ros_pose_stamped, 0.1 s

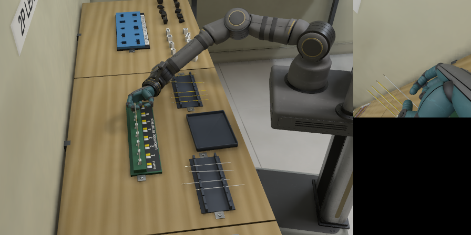R 578 285 900, -41 91 0, 91 41 -2, 6, tips 15 26 90, 15 52 92, 6 37 59. Base. Camera 323 1222 1647, 12 -77 -63, -99 -16 0
pose: {position: {x: 0.5784, y: 0.2845, z: 0.8997}, orientation: {x: -0.391, y: -0.587, z: -0.378, w: 0.599}}
gripper: {position: 0.0059}
thumb: {thumb_x: 0.0149, thumb_y: 0.0263, thumb_z: 0.0905}
index: {index_x: 0.0150, index_y: 0.0522, index_z: 0.0923}
middle: {middle_x: 0.0056, middle_y: 0.0375, middle_z: 0.0585}
base: {forward: 0.0000, left: 0.0000, turn_left: 0.000}

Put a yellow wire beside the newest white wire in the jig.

pose: {position: {x: 0.5533, y: 0.2405, z: 0.8903}, orientation: {x: -0.340, y: -0.721, z: -0.246, w: 0.552}}
gripper: {position: 0.0056}
thumb: {thumb_x: 0.0149, thumb_y: 0.0262, thumb_z: 0.0902}
index: {index_x: 0.0150, index_y: 0.0522, index_z: 0.0913}
middle: {middle_x: 0.0056, middle_y: 0.0365, middle_z: 0.0625}
base: {forward: 0.0000, left: -0.0001, turn_left: 0.000}
